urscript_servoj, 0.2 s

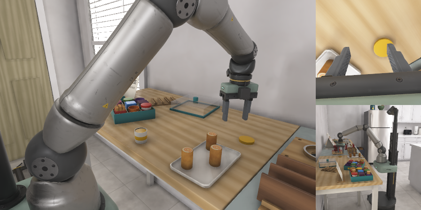R joints 40 34 40 87 -23 67 -50, 584 -122 83, 0 0 -100, 81 -58 0, 64. Torso joints 425. Base. Camera -39 -409 339, 63 71 -31, 74 -67 -1
servoj([0.6971, 0.6002, 0.7029, 1.5150, -0.4018, 1.1779, -0.8749])
rq_move(107)
set_torso([0.425])
set_base([0.000, 0.000, 0.0000])

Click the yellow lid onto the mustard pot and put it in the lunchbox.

servoj([0.7272, 0.6561, 0.6924, 1.4677, -0.4387, 1.1770, -0.8657])
